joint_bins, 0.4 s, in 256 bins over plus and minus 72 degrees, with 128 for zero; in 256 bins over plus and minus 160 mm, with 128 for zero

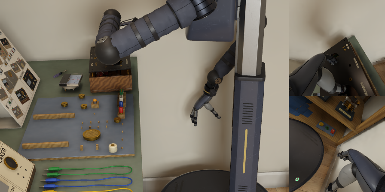R joints -44 21 -14 86 -5 -22 25, 70 -264 533, -33 -3 -94, 94 7 -33, 96, tips 15 -12 123, 21 106 124, 4 106 125, -13 107 122, -28 104 102. L joints 63 23 -81 106 51 -60 20, 462 -61 924, 4 2 -100, -46 89 0, 71, tips 15 -4 125, 23 -89 126, 7 -91 125, -10 -43 56, -22 -42 51. Torso joints 743. Base. Camera -96 1771 1658, 20 -88 -44, -98 -21 -4

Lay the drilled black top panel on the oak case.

128 128 128 128 128 128 128 255 128 128 128 128 128 128 128 128 128 128 128 128 128 128 128 128 127 127 128 124 126 129 150 128 128 128 128 128 128 128 128 128 128 128 128 128 128 128 128 128 128 128
